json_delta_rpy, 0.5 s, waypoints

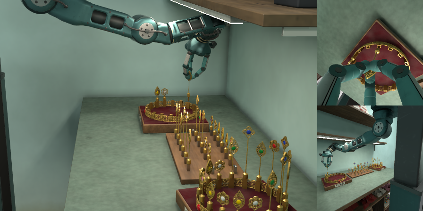R 589 253 170, -21 15 -97, 17 -97 -19, 0, tips 0 -7 151, 6 3 152, -9 5 153. Base. Camera 305 -1393 534, 10 95 -28, 100 -9 1

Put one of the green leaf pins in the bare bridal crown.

{"arm": {"position": {"x": 0.2, "y": 0.4, "z": -13.2}, "rotation": {"roll": 0.0, "pitch": -0.1, "yaw": 0.0}, "thumb": {"thumb_x": 0.0, "thumb_y": 11.0, "thumb_z": -6.7}, "index": {"index_x": -15.5, "index_y": -9.1, "index_z": -11.1}, "middle": {"middle_x": 19.1, "middle_y": -11.5, "middle_z": -12.5}}, "base": {"forward": 0.1, "left": 0.0, "turn_left": 0.0}}
